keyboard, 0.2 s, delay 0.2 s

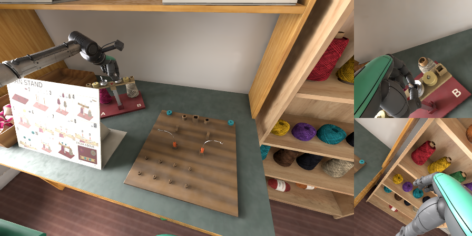R 428 73 139, -1 100 0, 21 0 98, 96, tips 15 -12 123, 21 106 124, 4 106 125, -13 107 122, -28 104 102. L -286 324 604, 7 100 7, 15 5 -99, 2, tips 17 -33 107, 19 -57 108, 6 -44 66, -10 -41 59, -22 -41 54. Base. Head 12 39. Camera 508, -1 70 72, 100 2 0

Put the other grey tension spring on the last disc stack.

L> thumb 0 3 1 index 0 -3 1
